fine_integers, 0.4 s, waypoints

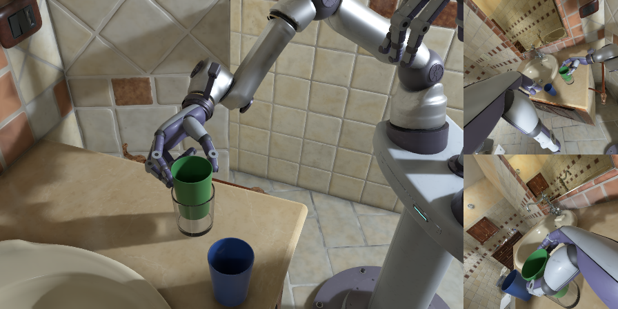R 677 78 1031, -12 96 -26, 99 13 -1, 66, tips 17 9 137, 26 93 138, 5 91 138, -11 28 72. L 347 183 1297, 0 0 -100, -99 -14 0, 106, tips 17 12 136, 28 -115 137, 6 -116 138, -18 -116 134. Camera 762 684 1592, -20 -73 -65, -97 25 1
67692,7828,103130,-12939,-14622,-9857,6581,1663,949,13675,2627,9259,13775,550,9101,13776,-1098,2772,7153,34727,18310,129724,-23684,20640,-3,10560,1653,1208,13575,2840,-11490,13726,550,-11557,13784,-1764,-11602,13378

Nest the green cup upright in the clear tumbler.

67722,7779,100938,-12947,-14627,-9857,5099,1690,1910,13671,2633,8790,13731,550,8528,13679,-1087,2734,7214,34719,18297,129726,-23689,20640,-1,10560,1652,1207,13576,2840,-11490,13726,550,-11557,13784,-1764,-11602,13378
